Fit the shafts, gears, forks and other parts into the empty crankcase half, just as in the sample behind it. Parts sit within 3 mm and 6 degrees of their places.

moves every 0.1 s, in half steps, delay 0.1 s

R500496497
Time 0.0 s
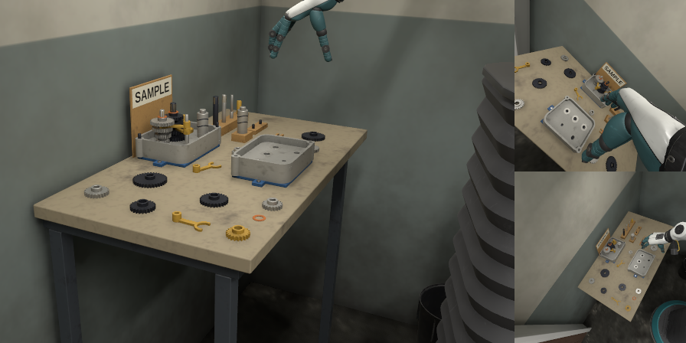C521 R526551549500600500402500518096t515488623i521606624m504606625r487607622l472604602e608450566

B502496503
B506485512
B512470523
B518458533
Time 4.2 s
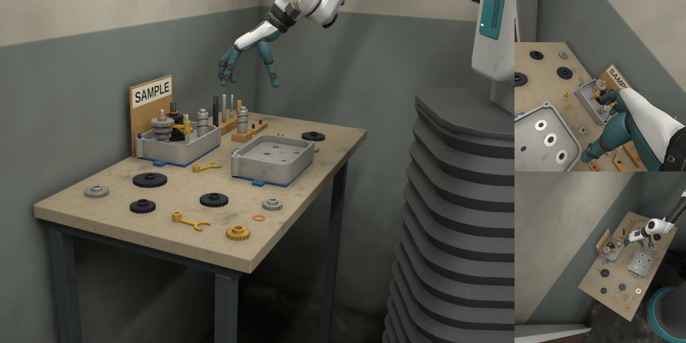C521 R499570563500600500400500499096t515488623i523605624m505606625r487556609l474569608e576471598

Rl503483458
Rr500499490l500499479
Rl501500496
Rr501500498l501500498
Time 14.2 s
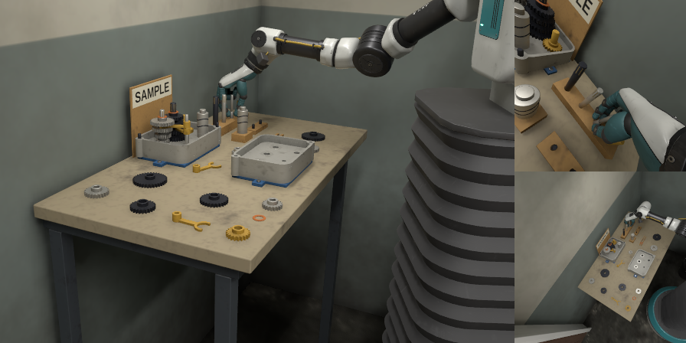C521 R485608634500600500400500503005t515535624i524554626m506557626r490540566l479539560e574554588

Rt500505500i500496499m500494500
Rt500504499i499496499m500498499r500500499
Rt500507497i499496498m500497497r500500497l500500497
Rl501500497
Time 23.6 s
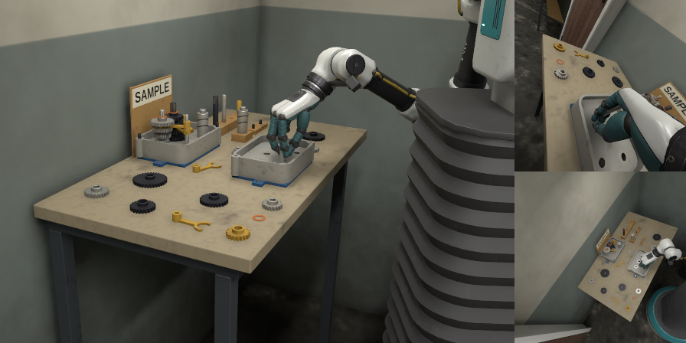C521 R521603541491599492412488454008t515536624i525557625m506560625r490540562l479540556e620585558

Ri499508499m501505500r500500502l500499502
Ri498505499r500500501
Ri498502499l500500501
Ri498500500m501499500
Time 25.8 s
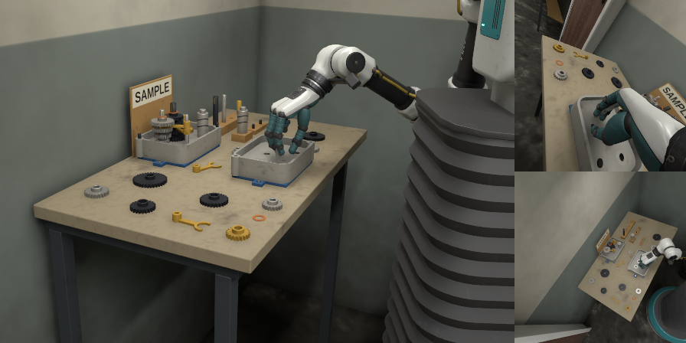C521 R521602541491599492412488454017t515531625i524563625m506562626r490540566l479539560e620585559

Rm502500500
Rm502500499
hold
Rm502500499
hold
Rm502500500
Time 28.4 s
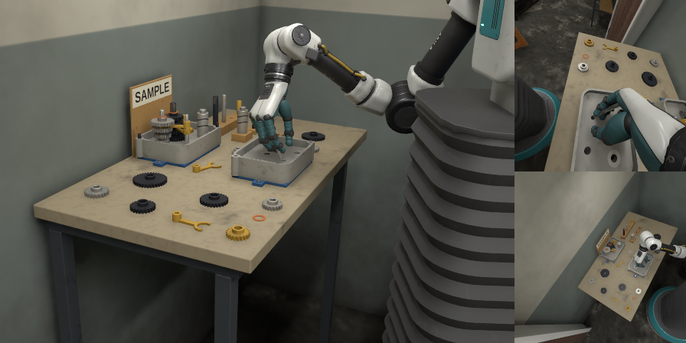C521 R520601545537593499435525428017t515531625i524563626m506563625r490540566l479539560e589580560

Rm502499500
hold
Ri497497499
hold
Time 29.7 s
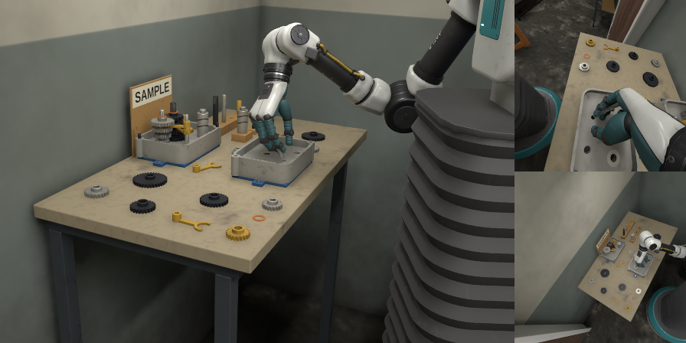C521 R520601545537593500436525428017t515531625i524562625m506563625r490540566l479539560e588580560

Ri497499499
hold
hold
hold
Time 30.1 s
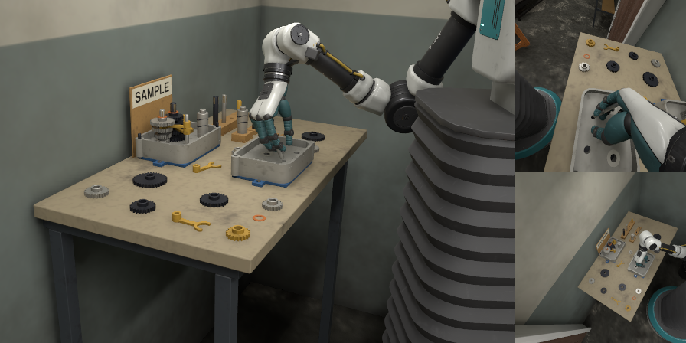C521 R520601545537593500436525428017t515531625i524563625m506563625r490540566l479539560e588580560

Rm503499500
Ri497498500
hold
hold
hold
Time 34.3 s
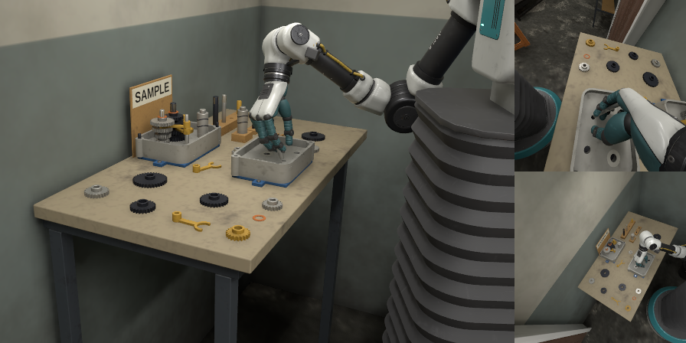C521 R520601545537593500436525428017t515531625i524563625m506563625r490540566l479539560e588580560

hold
hold
Rm502498500
Ri497499500
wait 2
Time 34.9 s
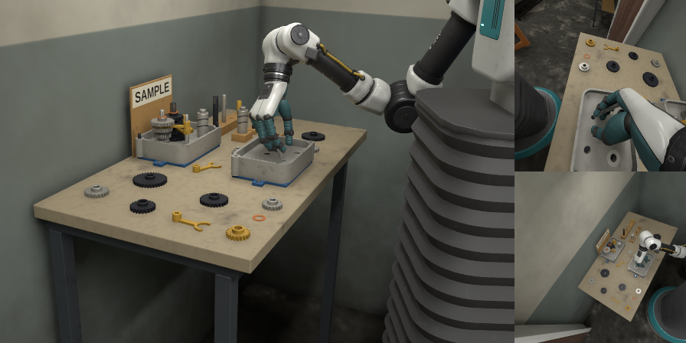C521 R520601545537593500436525428017t515531625i524563626m506563625r490540566l479539560e588580560

R507498499499502508500
R513498499500502518500
R517498501500500524500
R516498500499500523500m502497499
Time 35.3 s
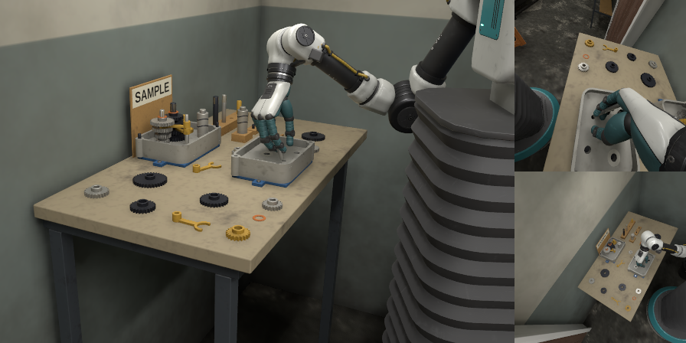C521 R521601545529596499433520428017t515531625i524563626m506563625r490540566l479539560e595581564

R510500499499500514500
R503502497
R497504497
R499504499
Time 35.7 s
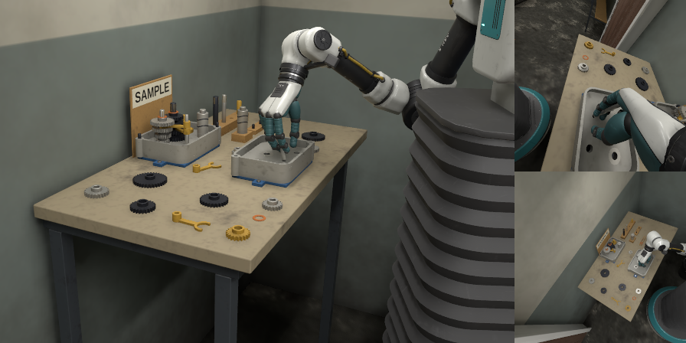C521 R522602545521598499432514428017t515531625i524563626m506563625r490540566l479539560e600581566

R501502499500500503500
R504502499499500508500i497499499
R509504498500500518500
R511506498501500526500m502498500
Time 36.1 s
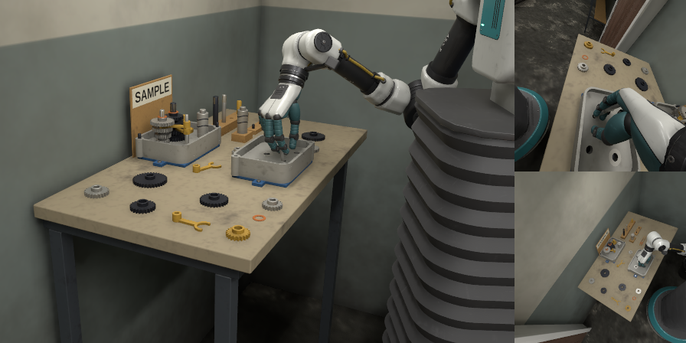C521 R522602545517599498431510428016t515531625i524562625m506562625r490540566l479539560e604581568

R511506501501502526500i497500500
R510506499500502521500
R507506499499500517500m502499500
R506506498500500516500i497500500
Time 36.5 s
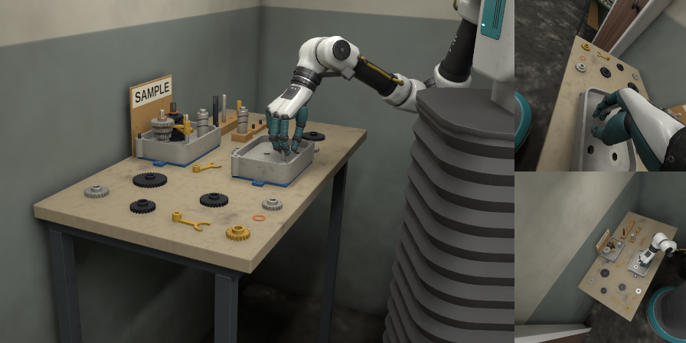C521 R523603545501600498430499429016t515531625i524562625m506562625r490540566l479539560e613580572

R504506499
Ri497501500
hold
hold
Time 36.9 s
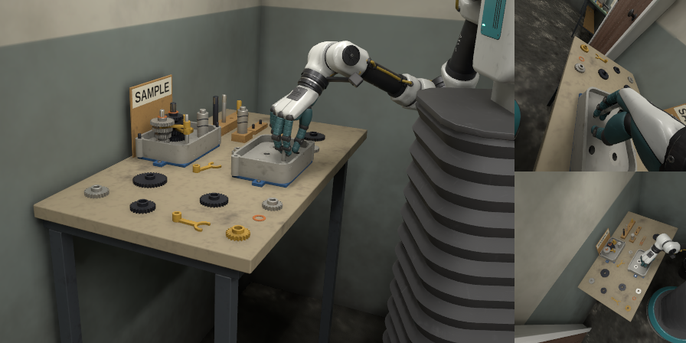C521 R524603545493600498430494429016t515531625i524562625m506562625r490540566l479539560e617579574

Rm503499500
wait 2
Ri497501501
Rm503500500
hold
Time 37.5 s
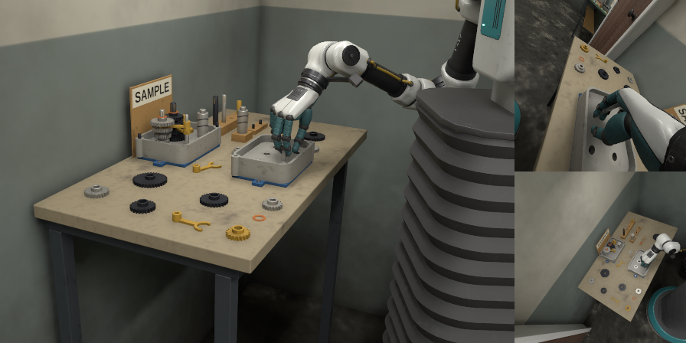C521 R524603545493600498430494429017t515531625i524562626m506563625r490540566l479539560e617579574

hold
R499498499501500492500
R496494498500500484500
R496494498500500482500
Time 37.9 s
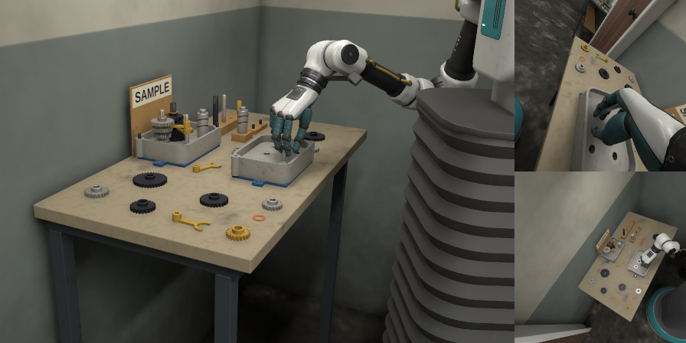C521 R524603545498600498430497429018t515531625i524564626m506564626r490540566l479539560e615579573

R496496498501500483500i496500499
Ri496499499m502498499
R500500497m502497499
R504502499501500507500m502497499
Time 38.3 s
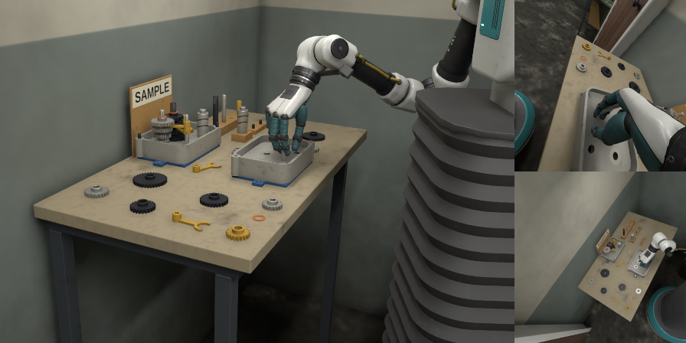C521 R523603545505600498430503429018t515531625i524564626m506564626r490540566l479539560e610580571

R507504499500500516500i497498499
R510506499500500518500m503497499
R507508499500500518500i497498499
R504506499501500513500i497498499m502496499
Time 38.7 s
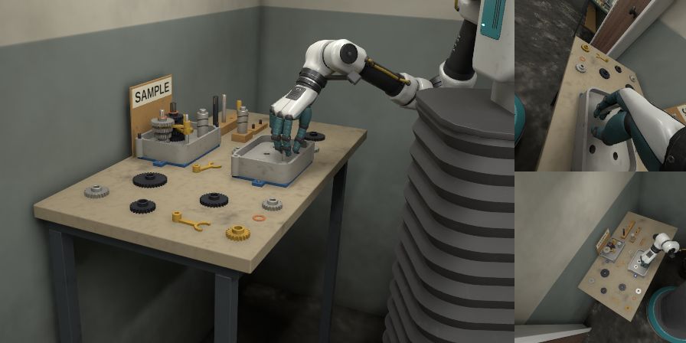C521 R524603545493600498430494429018t515531625i524563625m506563625r490540566l479539560e618578574

hold
Ri497498500
hold
hold
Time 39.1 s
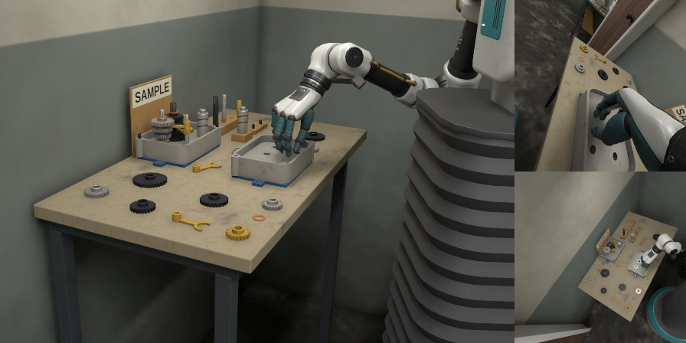C521 R524604545491600498430492429017t515531625i524563625m506562625r490540566l479539560e620578575

hold
R501498499
R501494499m503498499
R500492497
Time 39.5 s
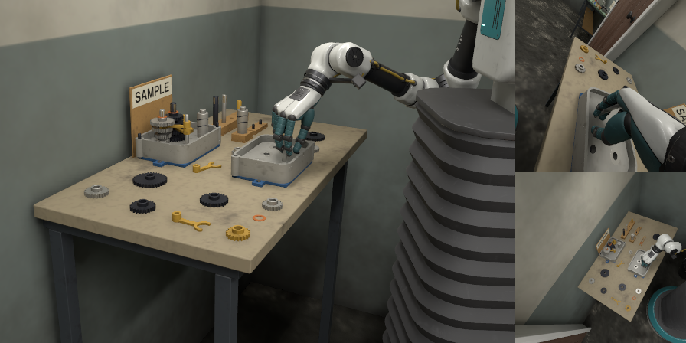C521 R524603545491600498430492429017t515531625i524563625m506563625r490540566l479539560e620578575

hold
R500494497
hold
R499496499
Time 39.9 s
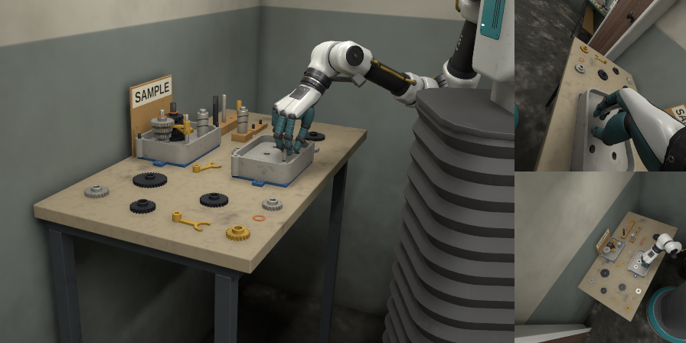C521 R524603545491600498430493429017t515531625i524563625m506563625r490540566l479539560e619577575

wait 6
Ri496499499
hold
hold
hold
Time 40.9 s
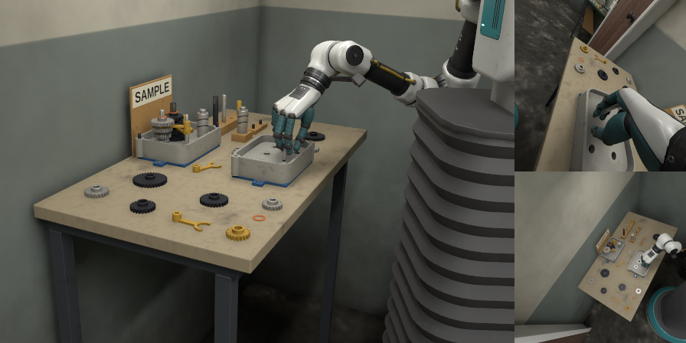C521 R524603545491600498430493429017t515531625i524563625m506563625r490540566l479539560e619577576

Rm502498500
hold
hold
hold
hold
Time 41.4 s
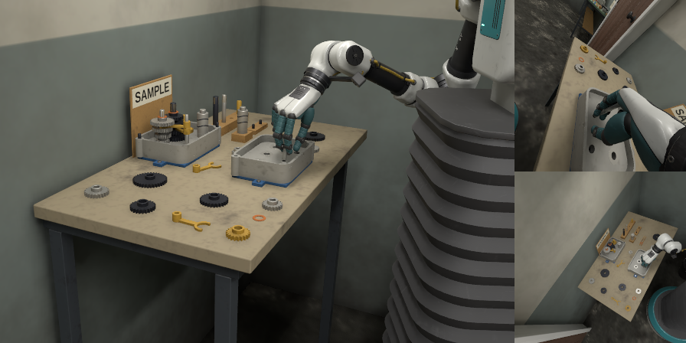C521 R524603545491600498430493429017t515531625i524563625m506563625r490540566l479539560e619577576

hold
Ri497499500m503497499
hold
hold
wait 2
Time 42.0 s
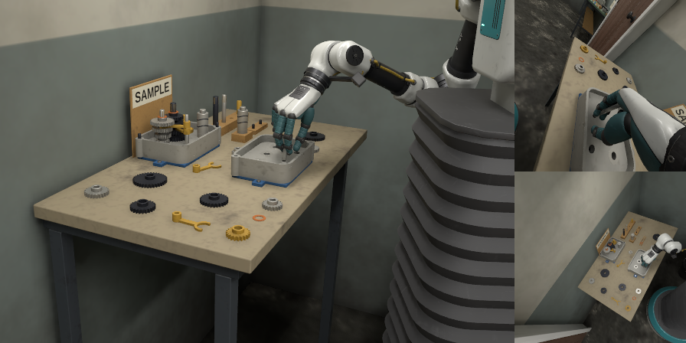C521 R524603545491600498430493429017t515531625i524563625m506563626r490540566l479539560e619577576

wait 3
Rm502497499
hold
Ri497498500
hold
hold
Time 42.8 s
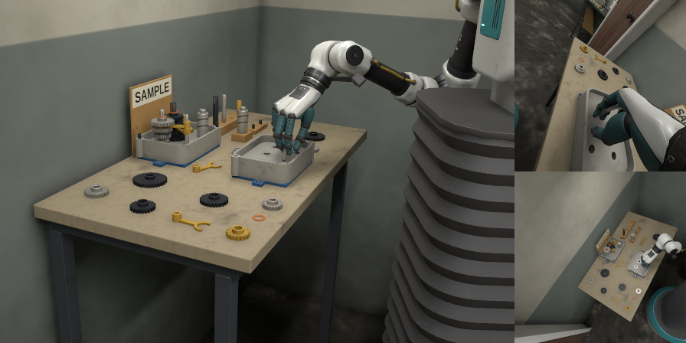C521 R524603545491600498430493429017t515531625i524563626m506563625r490540566l479539560e619577576

hold
Ri497499499
hold
hold
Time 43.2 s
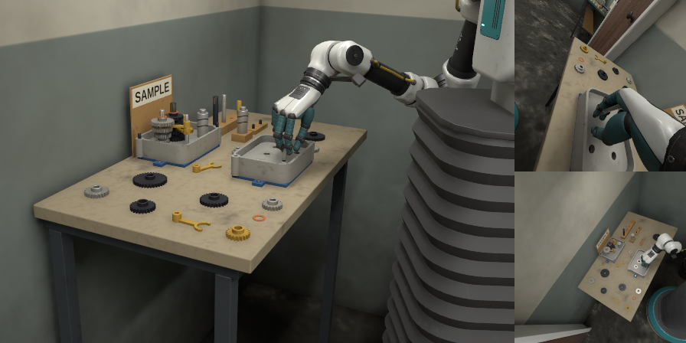C521 R524603545491600498430493429017t515531625i524562625m506563625r490540566l479539560e619577576

hold
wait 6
Rm503498499
hold
hold
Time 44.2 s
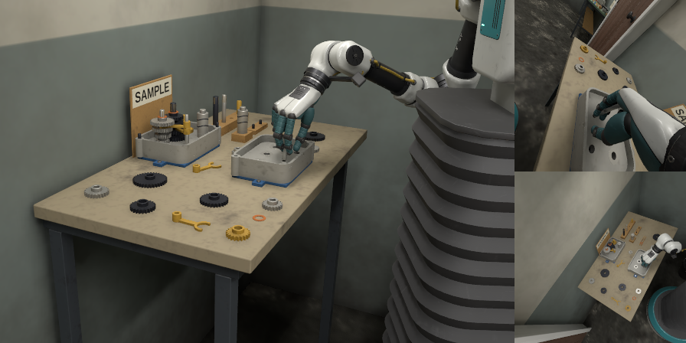C521 R524603545491600498430493429017t515531625i524562625m506563625r490540566l479539560e619577576

Ri497500500
hold
hold
Ri496499499
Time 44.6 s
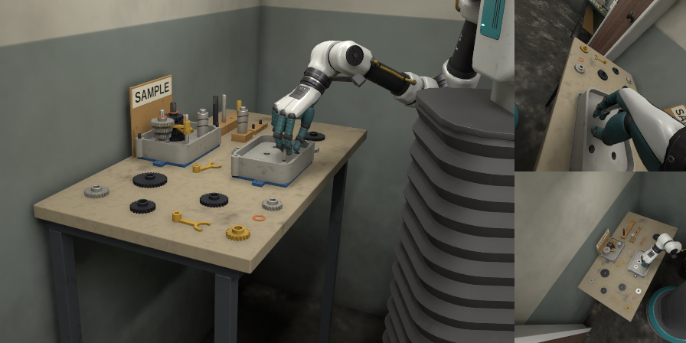C521 R524603545491600498430493429017t515531625i524563626m506563625r490540566l479539560e619577576

hold
hold
hold
hold
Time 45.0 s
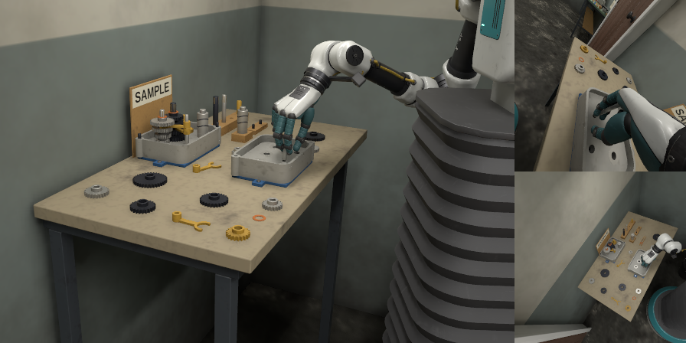C521 R524603545491600498430493429017t515531625i524563625m506563625r490540566l479539560e619577576

hold
Rm502497499
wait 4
Ri497499500
hold
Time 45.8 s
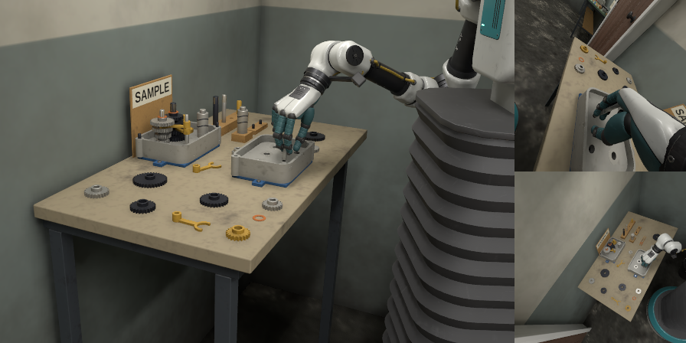C521 R524603545491600498430493429017t515531625i524563625m506563625r490540566l479539560e619577576

hold
hold
hold
hold
hold
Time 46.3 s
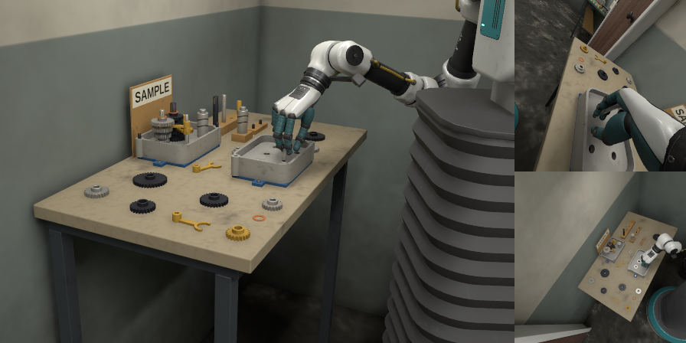C521 R524603545491600498430493429017t515531625i524563625m506563625r490540566l479539560e619577576

Ri497498500
hold
hold
hold
hold
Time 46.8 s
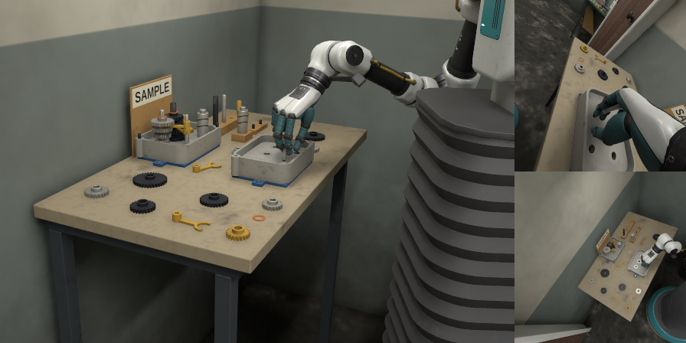C521 R524603545491600498430493429017t515531625i524563626m506563625r490540566l479539560e619577576

hold
Ri497499499
Rm503498499
hold
hold
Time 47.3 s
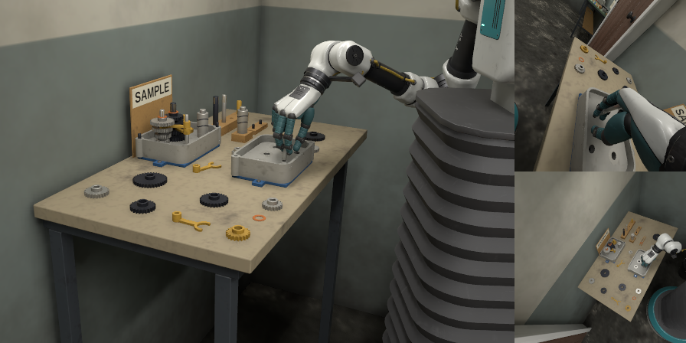C521 R524603545491600498430493429017t515531625i524563625m506563625r490540566l479539560e619577576

hold
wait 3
R497496497501498492500
R493496495501498483500
R490494495501500477500
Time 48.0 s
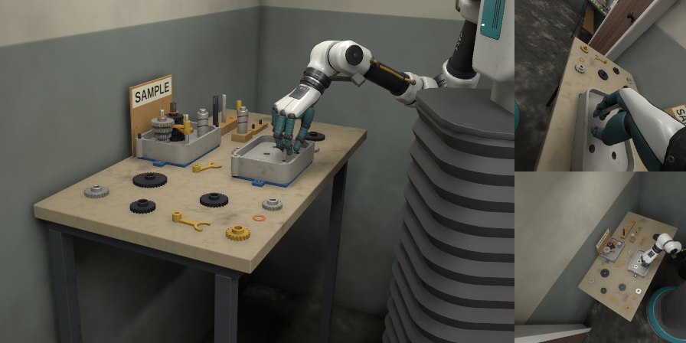C521 R524602545495600498431495428017t515531625i524563625m506563625r490540566l479539560e615579574

R492494497501500477500
R493496498503498479500
R493496498501498480500
R493496498500500482500
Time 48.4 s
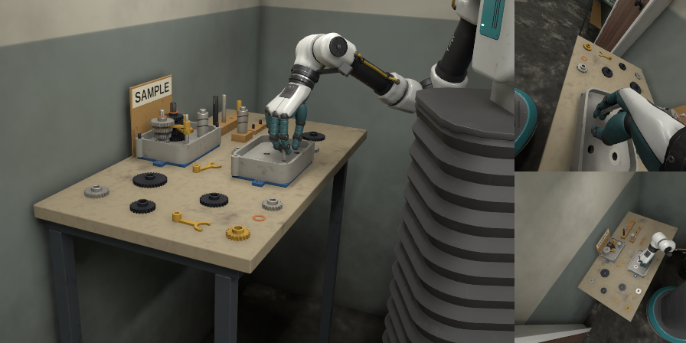C521 R523602545511599500431507428017t515531625i524563625m506563625r490540566l479539560e605581568

R493496498501500483500
R495498497501500486500
R497498497502500490500
R499500499
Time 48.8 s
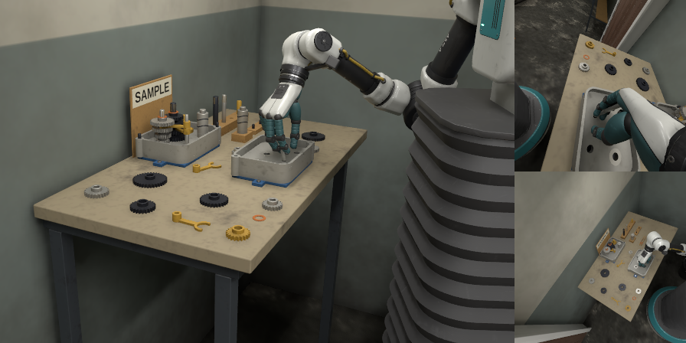C521 R522602545522598500433515428017t515531625i524563625m506563625r490540566l479539560e599581565

R499500499i496499500
R501500499500500500500
R501502499
hold
